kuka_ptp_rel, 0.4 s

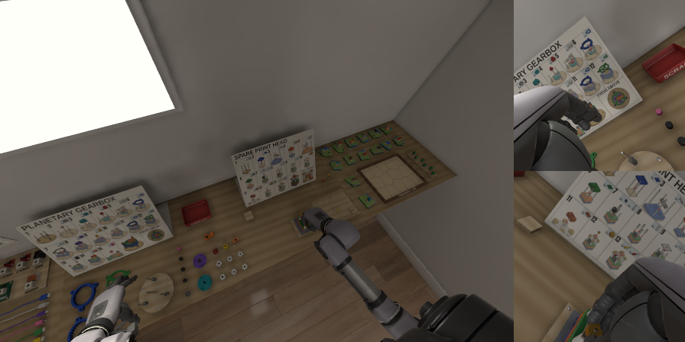R joints -30 16 119 7 -52 12, 319 -333 104, 0 0 -100, 100 -2 0, 10, tips 15 34 124, 21 59 126, 5 58 125, -12 42 57, -28 39 51. L joints -19 19 133 11 -76 13, 369 319 220, 0 0 -100, -100 0 0, 96, tips 15 12 123, 26 -105 124, 5 -106 125, -16 -106 122, -40 -102 103. Torso joints 711. Base. Head -28 58. Camera 221 -32 910, 47 -25 -85, -47 -88 0

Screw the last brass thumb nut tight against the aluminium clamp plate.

R: PTP_REL {A1 -0.23, A2 2.42, A3 0.30, A4 4.91, A5 0.64, A6 -4.75}
R: GRIP(0.0)
R: SET_thumb({thumb_x -1.8, thumb_y -10.2, thumb_z 3.6})
R: SET_index({index_x 1.0, index_y 5.3, index_z 2.0})
R: SET_middle({middle_x 0.0, middle_y 3.0, middle_z 1.7})
L: PTP_REL {A1 0.02, A2 -0.13, A3 0.00, A4 -0.05, A5 -0.04, A6 -0.08}
